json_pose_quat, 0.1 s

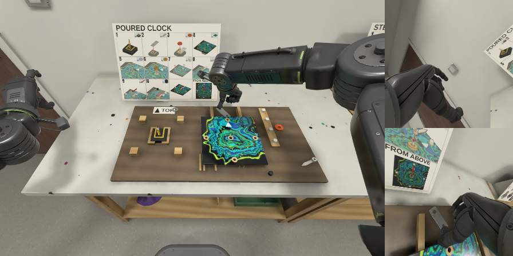R 612 -124 59, -11 9 -99, 75 -65 -14, 24, tips 13 14 91, 13 65 92, 5 36 62, -8 34 56, -18 33 50. L 505 407 215, 77 28 -57, -54 -20 -82, 46, tips 12 1 101, 12 -79 103, 5 -37 62, -8 -34 55, -18 -33 51. Base. Head 0 50. Camera 130 1 499, 64 0 -77, 0 -100 0
{"right": {"position": [0.612, -0.124, 0.059], "rotation": [0.062, -0.908, -0.414, 0.032], "gripper": 0.024, "thumb": [0.013, 0.014, 0.091], "index": [0.013, 0.065, 0.092], "middle": [0.005, 0.036, 0.062], "ring": [-0.008, 0.034, 0.056], "little": [-0.018, 0.033, 0.050]}, "left": {"position": [0.505, 0.407, 0.215], "rotation": [0.376, -0.728, 0.508, -0.267], "gripper": 0.046, "thumb": [0.012, 0.001, 0.101], "index": [0.012, -0.079, 0.103], "middle": [0.005, -0.037, 0.062], "ring": [-0.008, -0.034, 0.055], "little": [-0.018, -0.033, 0.051]}, "base": [0.000, 0.000, 0.000], "head": [-0.001, 0.873]}

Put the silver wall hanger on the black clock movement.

{"right": {"position": [0.618, -0.129, 0.050], "rotation": [0.004, -0.959, -0.284, 0.004], "gripper": 0.020, "thumb": [0.013, 0.018, 0.090], "index": [0.014, 0.059, 0.090], "middle": [0.005, 0.036, 0.061], "ring": [-0.008, 0.034, 0.055], "little": [-0.018, 0.033, 0.049]}, "left": {"position": [0.505, 0.407, 0.214], "thumb": [0.012, 0.000, 0.101], "middle": [0.005, -0.036, 0.063], "ring": [-0.008, -0.034, 0.056], "little": [-0.018, -0.033, 0.050]}, "head": [0.000, 0.872]}
